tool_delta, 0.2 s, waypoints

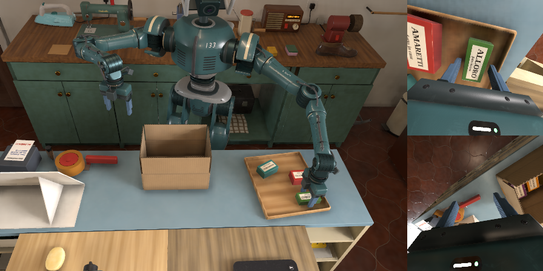R -290 816 976, 0 100 0, 96 0 -28, 80. L 477 1028 734, 0 100 0, 16 0 -99, 62. Base. Camera 1056, 4 69 72, 100 -6 0

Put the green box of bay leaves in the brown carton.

R500500499500500501500 L500500500 B500500500
